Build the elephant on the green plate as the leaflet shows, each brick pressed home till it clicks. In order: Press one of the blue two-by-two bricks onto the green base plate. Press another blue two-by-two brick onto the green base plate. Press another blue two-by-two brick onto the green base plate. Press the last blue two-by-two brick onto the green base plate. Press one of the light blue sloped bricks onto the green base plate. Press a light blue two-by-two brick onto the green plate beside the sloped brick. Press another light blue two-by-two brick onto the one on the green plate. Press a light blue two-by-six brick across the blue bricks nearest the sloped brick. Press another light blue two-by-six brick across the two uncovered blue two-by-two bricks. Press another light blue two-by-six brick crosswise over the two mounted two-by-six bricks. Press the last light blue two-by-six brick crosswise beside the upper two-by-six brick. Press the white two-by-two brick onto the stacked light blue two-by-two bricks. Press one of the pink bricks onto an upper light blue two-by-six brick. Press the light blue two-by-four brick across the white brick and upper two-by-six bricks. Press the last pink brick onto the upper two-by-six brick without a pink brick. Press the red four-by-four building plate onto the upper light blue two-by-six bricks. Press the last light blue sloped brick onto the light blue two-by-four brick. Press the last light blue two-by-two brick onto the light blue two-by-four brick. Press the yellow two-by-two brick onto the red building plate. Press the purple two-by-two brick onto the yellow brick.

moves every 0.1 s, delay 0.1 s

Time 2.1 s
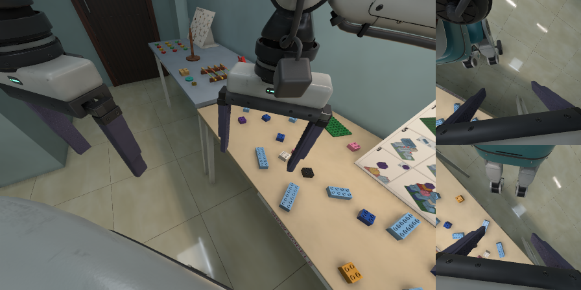C547 R521566304500600500407500536128e587510271 L451560297500600500407500536128e380498272 E521547

B500500572
R501500500 B500500568
B500500563
B500500557
L501500500 B500500550
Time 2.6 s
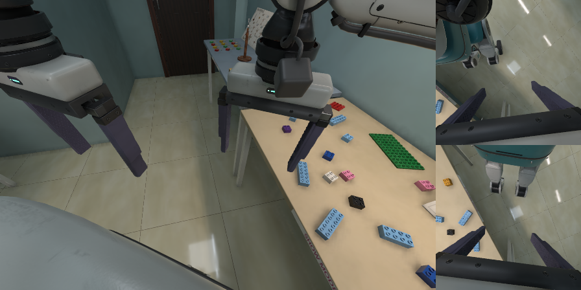C547 R521566304500600500407500536128e589510269 L451560297500600500407500536128e381498274 E521547

B500500543
B500500536
B500500528
R501500500 B500500520
B500500512
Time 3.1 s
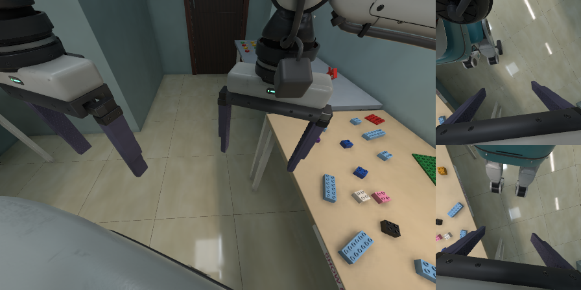C547 R521566304500600500407500536128e588510270 L451560297500600500407500536128e381498273 E521547

L501500501
hold
hold
hold
hold
B504500501
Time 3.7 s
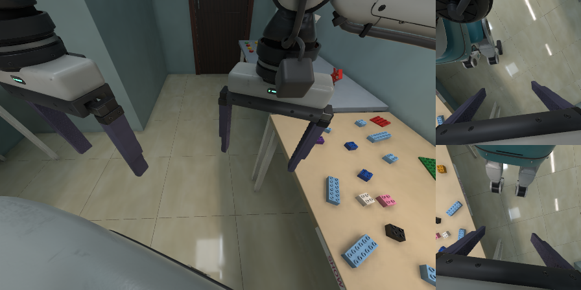C547 R521566304500600500407500536128e588510271 L451560297500600500407500536128e381497272 E521547

B514500503
B526500506
B538500509
B548501511
B556501513
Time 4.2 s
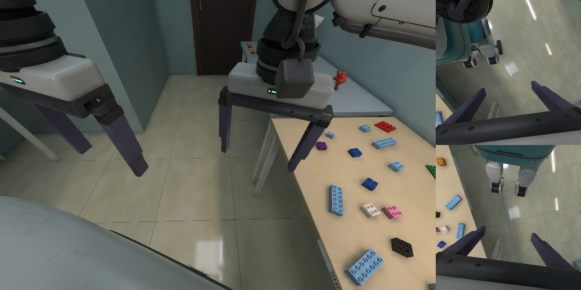C547 R521566305500600500407500536128e588510271 L451560297500600500407500536128e381497272 E521547

B561501514
B563500514
B563501514
B560501514
B555501513
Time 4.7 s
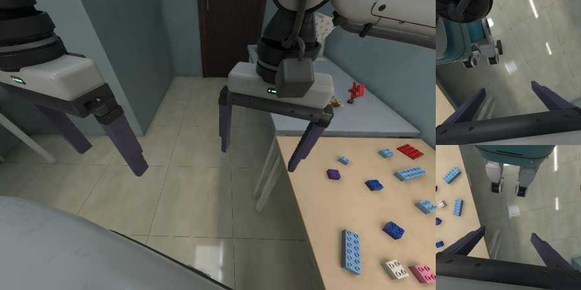C547 R521566304500600500407500536128e587510271 L451560297500600500407500536128e380497272 E521547

B548500511
B538500509
B527500507
B515500504
hold
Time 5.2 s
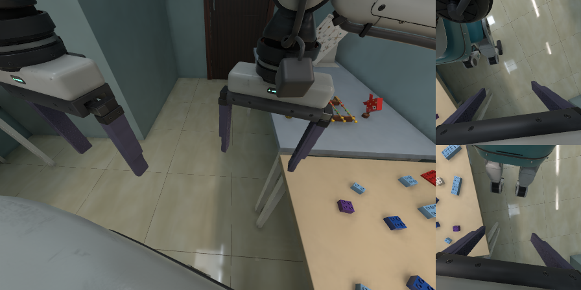C547 R521567304500600500407500536128e588510271 L451560297500600500407500536128e381497272 E521547

hold
hold
hold
hold
hold
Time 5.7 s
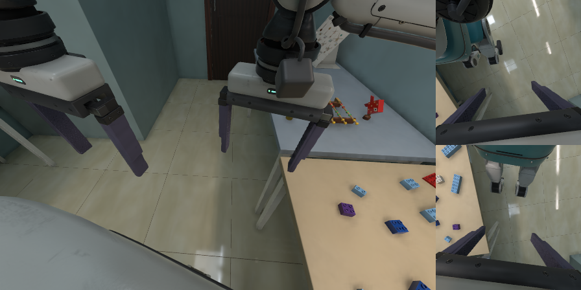C547 R521566304500600500407500536128e588510271 L451560297500600500407500536128e381497272 E521547

hold
B499500498
B497500492
B495500482
B493500471
L501500500 B490500461
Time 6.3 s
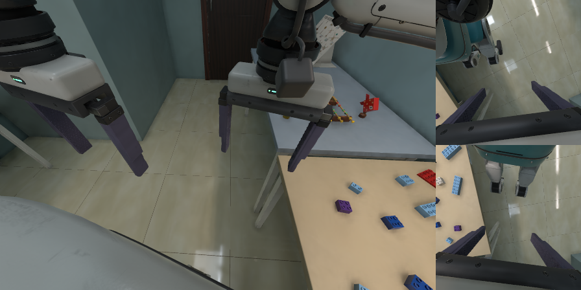C547 R521566304500600500407500536128e588510271 L451560297500600500407500536128e381497272 E521547

B487501452
R501500499 B484501445
L500500500 B482501438
B481501432
B480501427
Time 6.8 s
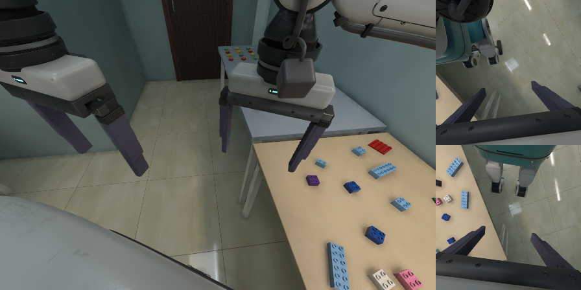C547 R522567304500600500407500536128e588510271 L451560297500600500407500536128e381497272 E521547

B480502423
B479502421
B478502421
B478501422
B479501423
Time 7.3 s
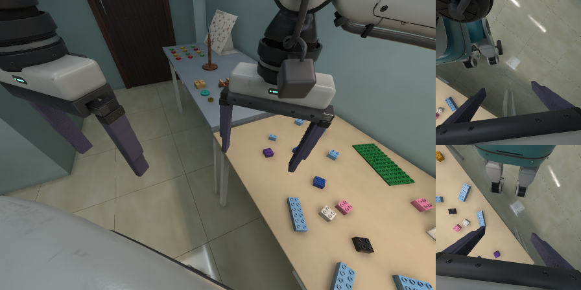C547 R521567304500600500407500536128e588510271 L451560297500600500407500536128e381497272 E521547

B480501426
B482502431
L500500500 B483501438
B485501445
B487501452
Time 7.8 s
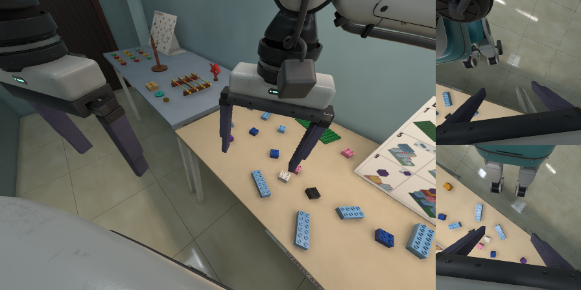C547 R521567304500600500407500536128e589510268 L452560297500600500407500536128e382497273 E521547

B489501461
B492500470
L499500500 B495500480
B498500491
R499500501 L499500500
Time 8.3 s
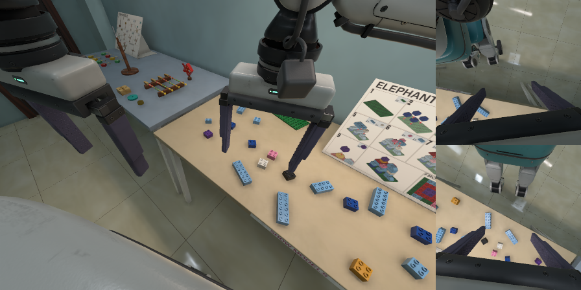C547 R521566304500600500407500536128e588510271 L451560297500600500407500536128e381497272 E521547

hold
hold
hold
B500500499
B502500493
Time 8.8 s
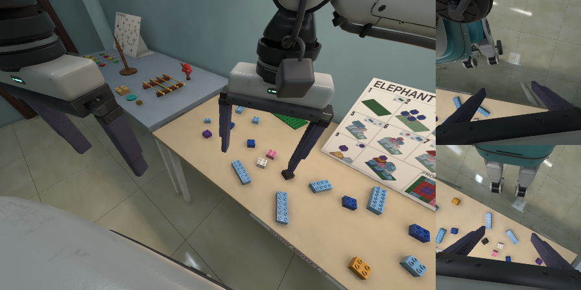C547 R521566304500600500407500536128e588510271 L451560297500600500407500536128e381497272 E521547

B505500483
B508500471
L501500501 B511500461
R501500500 B513499452
B516499444
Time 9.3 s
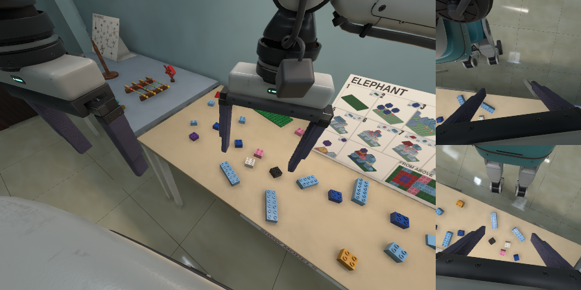C547 R521566304500600500407500536128e588510271 L451560297500600500407500536128e381497272 E521547

L501500500 B518499437
B520499431
B521499426
L501500500 B521498423
R501500500 B521498421
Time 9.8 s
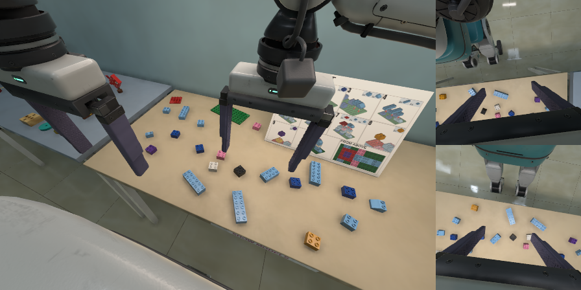C547 R522566304500600500407500536128e586510272 L452560297500600500407500536128e379497267 E521547

R501500499 B522498421
B522499423
B521499426
B519499430
B518499436
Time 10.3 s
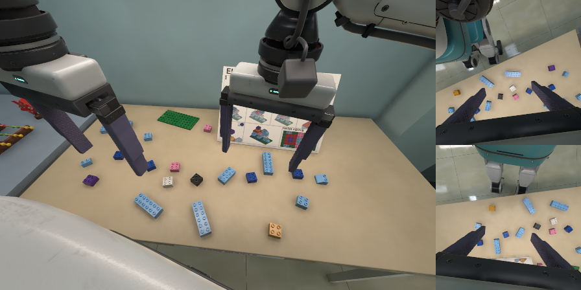C547 R522566304500600500407500536128e588510270 L452560297500600500407500536128e381497272 E521547

B516499444
B513499452
R499500500 B511499461
B508500471
L499500500 B505500481
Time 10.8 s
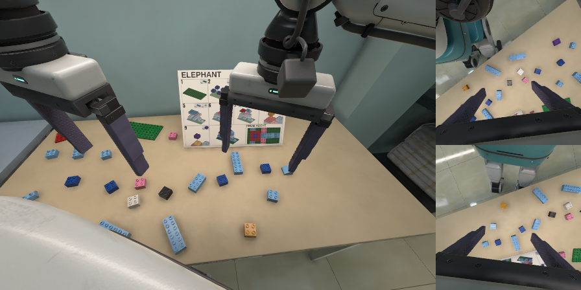C547 R521566304500600500407500536128e587510271 L452560297500600500407500536128e380497270 E521547

hold
L499500499
R499500500
hold
hold
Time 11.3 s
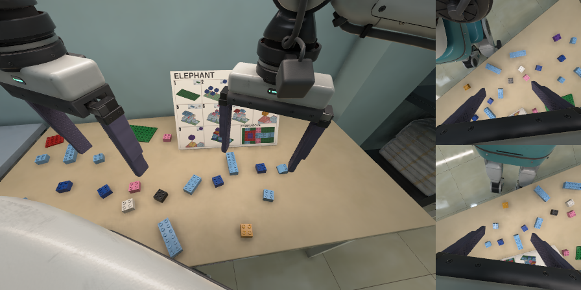C547 R521567304500600500407500536128e588510271 L451560297500600500407500536128e381497272 E521547

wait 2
E505500
E520500
E534499
E536499
hold
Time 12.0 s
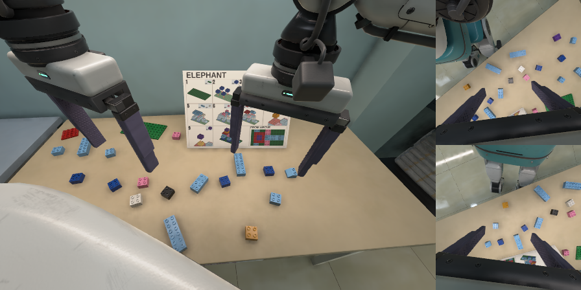C547 R528567302500600500410500544128e591510263 L457560301500600500410500544128e385497282 E527547

hold
hold
hold
hold
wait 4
L499500500500499499500
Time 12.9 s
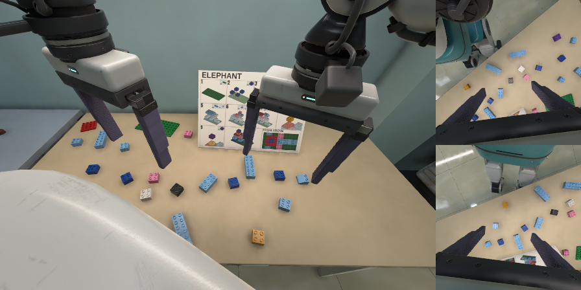C547 R532567301500600500413500549128e593510257 L462560304500600500413500549128e388497289 E530547

L498500501500498499500
L497500501500497499500e497502496
L497499501500496499500e496502495
L497499501499496498500e494505495
L497499501499495497500
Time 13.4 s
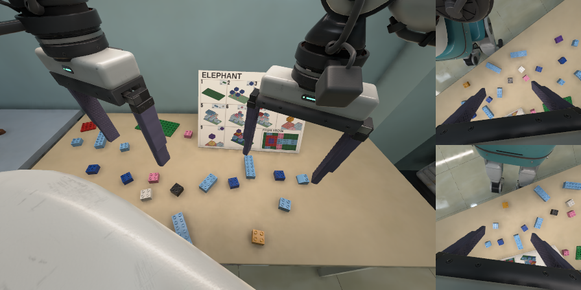C547 R532567301500600500413500549128e593510258 L460559304502600500411502545128e386499288 E530547

L496499501499495497500e492508494
L496500501499494497500e492508493
L497500501499494496500e492510493
L497500501499494496500e491512494
L497500500498494496500e490513494
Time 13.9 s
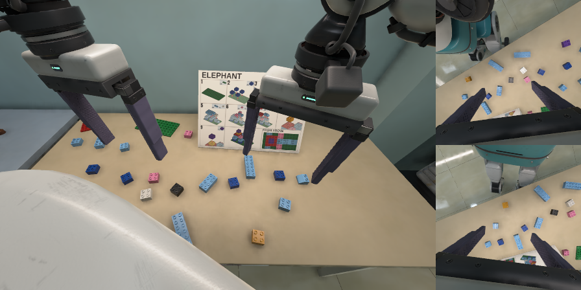C547 R532567301500600500413500549128e593510257 L459559305510600498407510535128e382504285 E530547

L498501500498494495500
L499501500498493495500e492516496
L499501499497494495500
L500501498497495495500
L502502498497495495500e494519500
